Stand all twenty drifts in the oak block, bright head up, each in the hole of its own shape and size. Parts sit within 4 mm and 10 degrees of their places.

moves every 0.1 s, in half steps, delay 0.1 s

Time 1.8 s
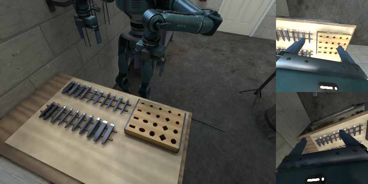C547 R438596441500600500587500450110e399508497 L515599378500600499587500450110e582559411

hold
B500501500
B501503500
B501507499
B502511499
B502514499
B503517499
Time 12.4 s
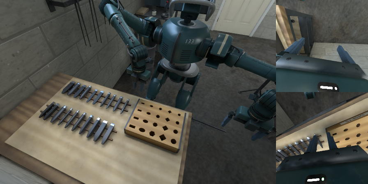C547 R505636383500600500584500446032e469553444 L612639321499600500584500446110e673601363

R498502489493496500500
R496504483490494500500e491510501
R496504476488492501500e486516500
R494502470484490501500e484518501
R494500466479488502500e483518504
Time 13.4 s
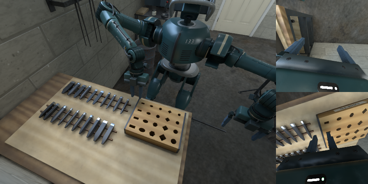C547 R503636368502596471592487464032e462562445 L612639321499600500584500446110e673601363

R489480442462480504500e473538511
R489472442458480506500e473540514
R486464444455480509500e474542518
R483458446453478510500e475544520
R483452451452478511500e474546522
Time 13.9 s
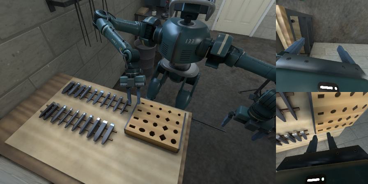C547 R500629352507578438598482489032e455572448 L612639321500600500584500446110e673601363

R480446456450480515500e475546524
R476442465447480519500e476548529
R473438475450480522500e478546532
R473436485449480528500e481548532
R472438495448482530500e481550537
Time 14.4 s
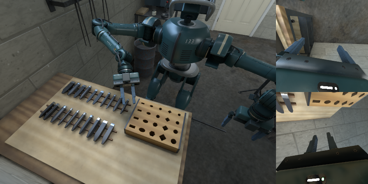C547 R494614341514544411599498514032e449584455 L612639321499600500584500446110e673601363

R470442506450484534500e484548540
R470446516454484539500e486548543
R474454525455486545500e489546544
R476464533459486550500
R478474539464488554500
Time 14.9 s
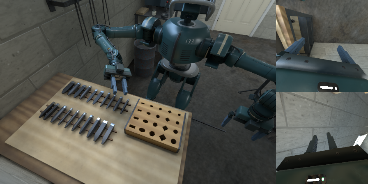C547 R486598344521506402589540521032e445597467 L612639321499600500584500446110e673601363

R479486543466490557500
R483500546471490561500
R483514546478492563500
R481526547483492564500e503520551
R481538547489494566500e505516550
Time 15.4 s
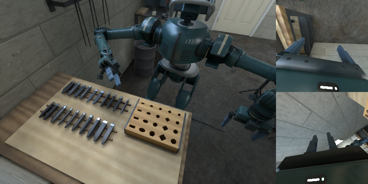C547 R481596356532492406551585510032e444606480 L612639321499600500584500446110e673601363

R478550546494496567500e507512549
R473556545498496569500e508510550
R467564544504496570500e509506545
R463568545508496569500e509502542
R455568545512498564500e510498539
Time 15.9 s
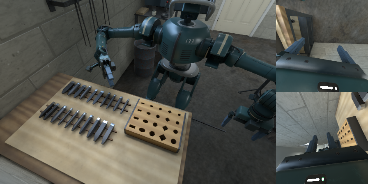C547 R474610368537511408489599507032e446609494 L612638321499600500584500446110e673601363

R448568545516500562500e510494539
R442568547517500561500e510492537
R439562549520500559500e511492534
R436554548521500556500e510492529
R436550548522502553500e509486528
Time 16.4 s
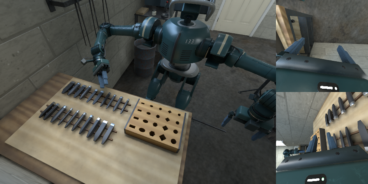C547 R459628381522542412436574519032e449608505 L612638321499600500584500446110e673601363

R436542548521504549500e511488527
R438532547522504543500
R439528546521504539500
R443520541519504535500
R451514538517502532500
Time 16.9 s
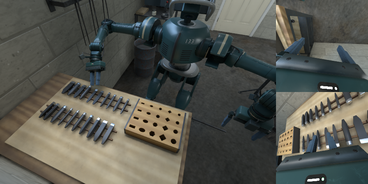C547 R442639394496563423411534532032e451604512 L612639321499600500584500446110e673601363

R456508535515502529500
R463506528514504524500
R470504523512504518500
R476502519509502513500
R483500514505500511500
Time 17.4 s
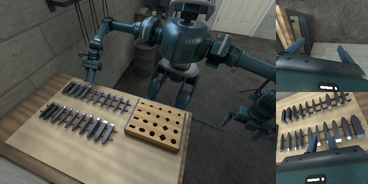C547 R430642403477570432407506537032e453601515 L612639321499600500584500446110e673601363

R490500507503500505500
hold
hold
hold
R500514493
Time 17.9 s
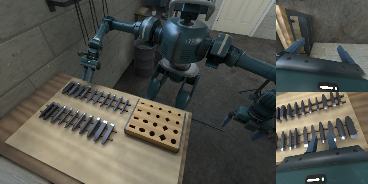C547 R428642405474571435407500537032e453601516 L612639321499600500584500446110e673601363

R499530488
R498546489501500502500
R497552495
R499550498
R500544500
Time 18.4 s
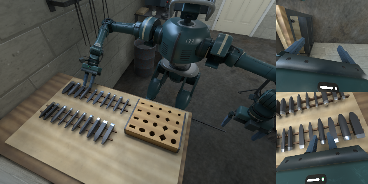C547 R428652403473571435407500537032e452604513 L612639321499600500584500446110e673601363

R500532500
R500520500
hold
hold
hold
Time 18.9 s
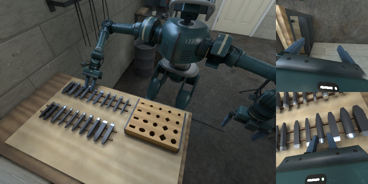C547 R428658403473571435407499537032e452606512 L612639321499600500584500446110e673601363

R500500500500500500468
hold
hold
hold
hold
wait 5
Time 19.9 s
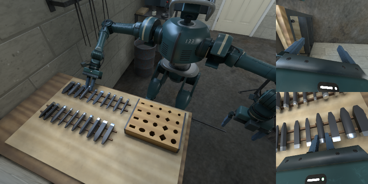C547 R428658403474571435407500537022e452606512 L612639321499600500584500446110e673601363

R498500501
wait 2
R498492501
R498480501
R498462501
R505448497498500501500
R524444481501488512500
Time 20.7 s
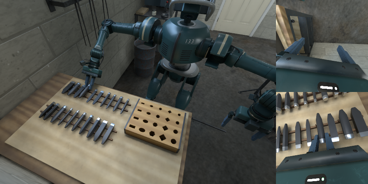C547 R427655403474571435407500537022e452605513 L612639321500600500584500446110e673601363

R546448461504474527500
R568452444507462539500e486540459
R582454432509454545500e483550439
R595458423512448553500e481552419
R602460419511442558500e484544402
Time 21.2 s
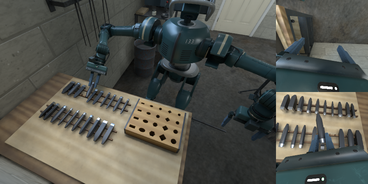C547 R442641392473568432404473511022e449611504 L612639321500600500584500446110e673601363

R607464415513436561500e487534392
R609466414513432566500e496520380
R608470417513432566500e503504380
R610472416514430568500
R610474416513430569500
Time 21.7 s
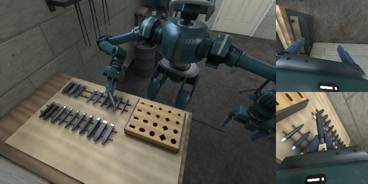C547 R471632369478562425447428456022e447619473 L612638321500600499584500446110e673601363

R611476415513430569500
R611478417514430568500
R609480419514432568500
R611480417514432568500
R612482416514432568500
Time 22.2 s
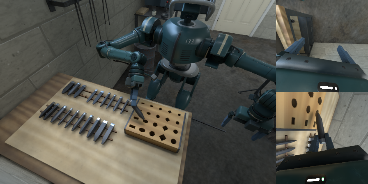C547 R501626346489562422536430439022e455610440 L612639321500600499584500446110e673601363

R610484416512434564500
R603488420513438559500
R599490425513444554500
R593492430511450548500
R573498443509460538500
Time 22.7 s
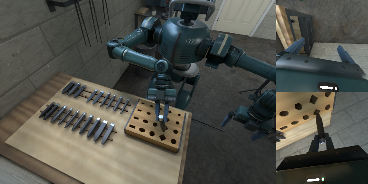C547 R531623324496568427594478474022e478593415 L612639321500600499584500446110e673601363

R556504457505468528500
R530512477503484515500
R507518493501496504500
R497512499
hold
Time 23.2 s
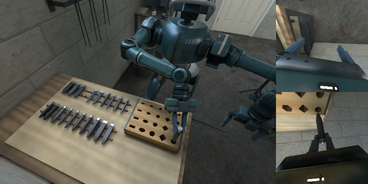C547 R544625314497570429600501497022e493590407 L612639321500600500584500446110e673601363

hold
hold
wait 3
R501506502501502497500
R504516502499504496500
R504524502
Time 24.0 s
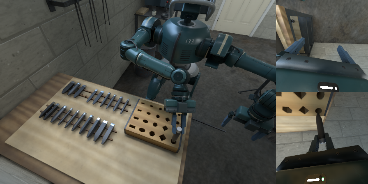C547 R543626314497571429600500496022e492591407 L612639321499600500584500446110e673601363

R502530503
R501534502
R500534500
R500530500
R498524501
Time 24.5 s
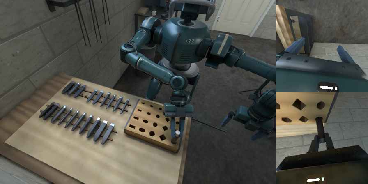C547 R544635314497570429600498495022e492595407 L612639321499600500584500446110e673601363

R498518501
R500510500
R500504500
hold
hold
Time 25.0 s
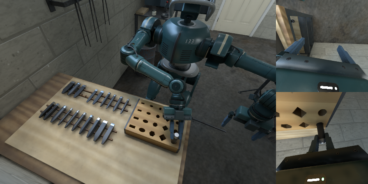C547 R544639315497570429600498495022e492597407 L612639321499600500584500446110e673601363

R500502500500500500510
R500502500500500500506
hold
hold
R500494500
R500482500
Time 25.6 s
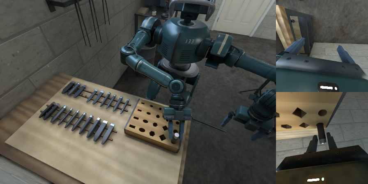C547 R544639315497570429600498495032e492598407 L612639321499600500584500446110e673601363

R500466500
R500452500
R492448503498506494500
R480456506496518481500
R466468511493530468500
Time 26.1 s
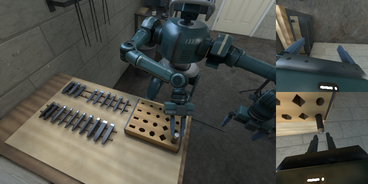C547 R543630315497570429600497493028e491593408 L612639321499600500584500446110e673601363

R454478514490542461500e459522518
R442486518489550452500e452534523
R434496521488556443500e447538529
R428502522486560440500
R422506524486564437500
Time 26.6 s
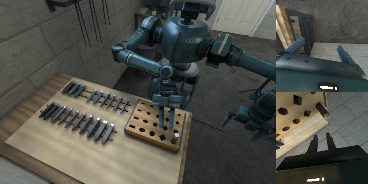C547 R530624319495565424579457457028e480598413 L612639321499600499584500446110e673600363

R417510527486568432500
R415514529484568431500
R411518529484570431500
R411520529484568431500
R411524529484570431500
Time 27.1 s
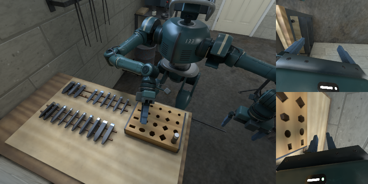C547 R507627326485561422502422438028e468613425 L612639321499600500584500446110e673601363

R412526531484570431500
R415526529484570434500
R418528529484568434500e498554536
R423530528485566435500e501552533
R426530526487562439500e502542528
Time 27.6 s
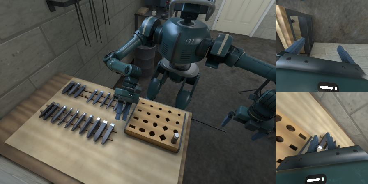C547 R483634334475563427422442476028e464628436 L612639321499600500584500446110e673601363

R432530524488558443500
R441530523487552449500
R450528519490546456500
R460526513494536466500
R476526507494524477500
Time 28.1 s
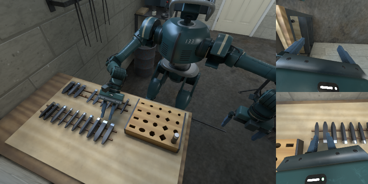C547 R465642341473570433404489528028e464638443 L612639321499600500584500446110e673601363

R491524504
R498516501
R502508499
hold
hold
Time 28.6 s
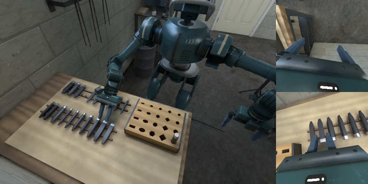C547 R462647342473571435407500538028e465641445 L612639321499600500584500446110e673601363

hold
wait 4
R498504494501500497500
R498512489
R499518491
R499524496
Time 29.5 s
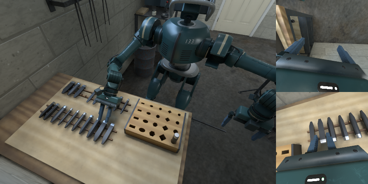C547 R462648341474571435407501538028e466641444 L612639321499600500584500446110e673601363

R501528497499500498500
R500530500
R500528500
R500524500
R500516500
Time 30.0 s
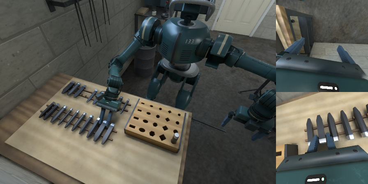C547 R462655340474571435407502538028e467643446 L612639321499600500584500446110e673601363

R500510500
hold
hold
hold
hold
R500500500500498500472
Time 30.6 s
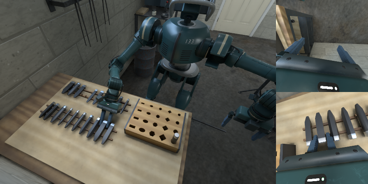C547 R462658340474571435407502538028e467644446 L612639321499600500584500446110e673601363

hold
hold
hold
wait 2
R500492500
R500480500
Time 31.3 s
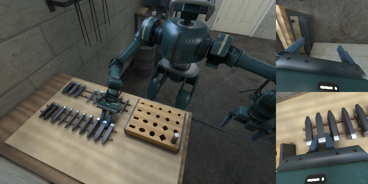C547 R462658340475571434407501537022e467644446 L612639321499600500584500446110e673601363

R500460500
R503446498498498504500
R511442495498486518500
R523446491498470533500
R533450488497458546500
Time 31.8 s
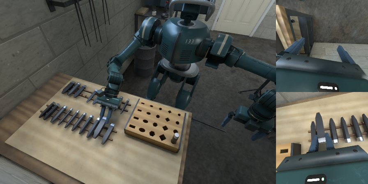C547 R463647339474569433405493530022e466640444 L612639321500600500584500446110e673601363

R542452484498448557500
R551454480499440566500
R559456477498434569500
R566458477498432572500
R569462477498432572500
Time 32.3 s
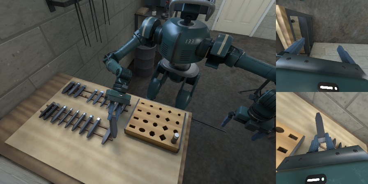C547 R477635334480554418423440480022e461632444 L612639321500600500584500446110e673601363

R574464477497432574500
R576466477497432574500
R581468477499432573500
R579470478498432572500
R579472478498430572500
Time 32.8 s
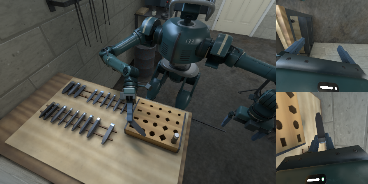C547 R498626328502546411502411454022e458619440 L612639321500600500584500446110e673601363

R576478480498432572500
R574480481498434572500
R573482482497432574500
R566486484497432574500e534438458 Le499500498
R559490487498434572500e540452459
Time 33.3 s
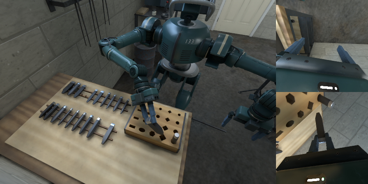C547 R519621322525554420580441485022e462599430 L612639321500600500584500446110e673601363

R554496490499438566500
R548498492498442562500
R536504492497452553500
R527508494497464538500
R515514497499480520500
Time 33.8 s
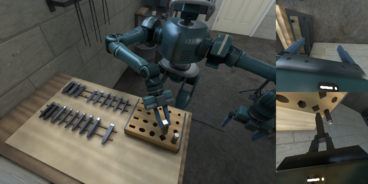C547 R532622320529569434594493533022e473589419 L612639321500600500584500446110e673601363

R504516499500492507500
R498512501
hold
hold
hold
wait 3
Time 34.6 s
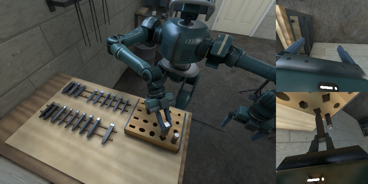C547 R533625319529571436592498539022e475590417 L612639321499600500584500446110e673601363

hold
R500504500498500501500
R500514500
R500524500498500501500
R500530500
R500534500
R500534500
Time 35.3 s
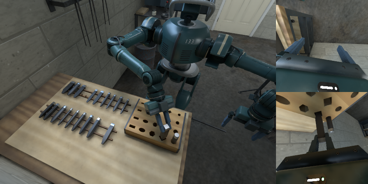C547 R533630319528571435592500539022e475592417 L612639321499600500584500446110e673601363

R501530502
R499526503
R498518501
R500508500
hold
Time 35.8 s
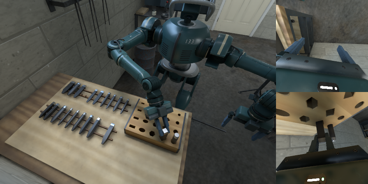C547 R533638319528571435592499539022e475596417 L612639321500600500584500446110e673601363

hold
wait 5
R500498500500498500514
hold
hold
hold
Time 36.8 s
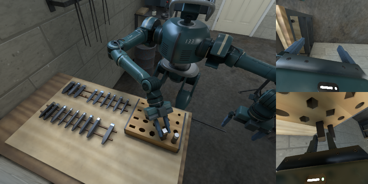C547 R533638319529571435592500540034e475596417 L612639321499600500584500446110e673601363

R500496500
R500484500
R500468500
R500452500
R494448502500508493500
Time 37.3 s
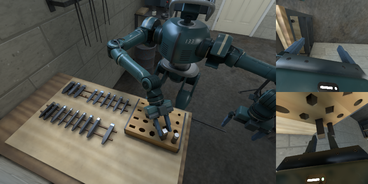C547 R533635319529571435592499540036e475595417 L612639321499600500584500446110e673601363

R482456505500522476500
R468468510501538458500
R457476512500550447500
R447484514502556438500
R437490518502562431500
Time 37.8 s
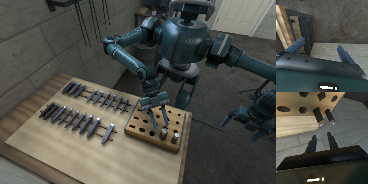C547 R527624321529563428595473515036e468593423 L612639321499600500584500446110e673601363

R431498520499566428500
R425504522501568427500
R419508523502568424500
R415512524500568425500
R411518526500570425500
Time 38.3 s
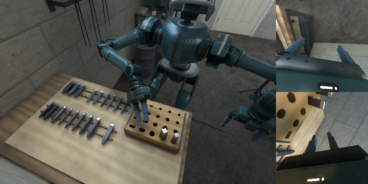C547 R507623326516548414550421465036e457607436 L612639321499600500584500446110e673601363

R411522529502570424500
R411524529500568425500
R411526529501568427500
R414528530501568427500
R417530530501568427500
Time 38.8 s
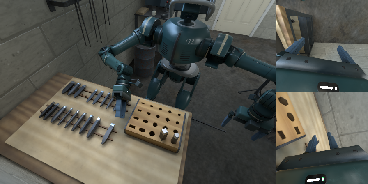C547 R482629334491547412461417460036e455623447 L612639321499600500584500446110e673601363

R421532530501570427500
R427532528501570427500
R436534527500566430500
R444534524499560435500
R453532520501552444500
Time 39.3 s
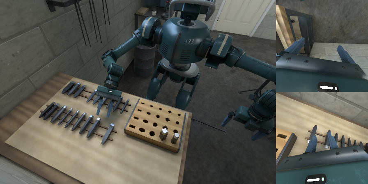C547 R461638342475561425406467505036e457633450 L612639321499600500584500446110e673601363

R465530516500544454500
R476528511500530468500
R491524504501512487500
R500516500
R502508499
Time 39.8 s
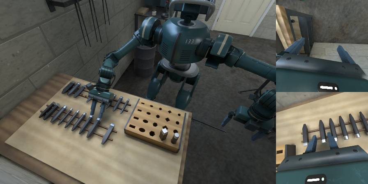C547 R453646346475571434407502537036e460636450 L612639321499600500584500446110e673601363

hold
hold
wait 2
R497508495
R493520490
R496532491
